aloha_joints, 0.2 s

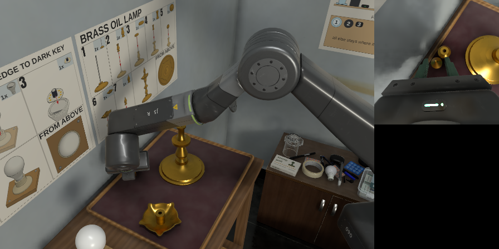R joints 22 68 46 138 -57 88, 708 -338 38, 2 -61 -79, -100 -3 0, 41. Torso joints 415. Camera 615 351 693, -9 -80 -59, -99 11 0
[0.376, 1.193, 0.803, 2.406, -0.991, 1.530, 0.38, 0.415]

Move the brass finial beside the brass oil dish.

[0.375, 1.193, 0.804, 2.405, -0.990, 1.531, 0.01, 0.415]
